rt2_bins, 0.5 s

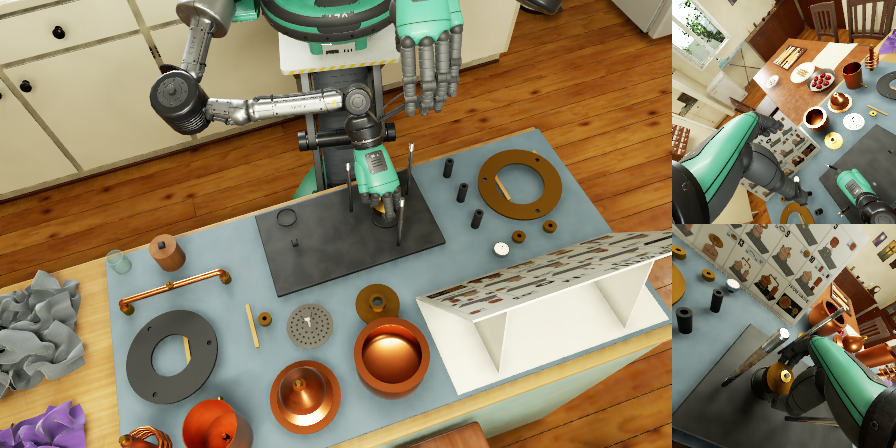R 442 52 78, 1 0 -100, 97 23 1, 44, tips 15 17 124, 24 76 125, 6 75 125, -10 43 56, -22 42 51. L 495 70 460, 0 0 -100, -100 0 0, 96, tips 15 12 123, 21 -106 124, 4 -106 125, -13 -107 122, -28 -104 102. Base. Camera 997 -41 929, -52 -1 -85, 9 99 -7

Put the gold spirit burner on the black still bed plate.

0 128 128 120 128 128 128 178 128 128 128 128 128 128 128 128 128 128 128 128 128 128 128 128 128 128 128 128 128 0 128 128 128 128 128 128 128 128 128 128 128 128 128 128 128 128 128 128
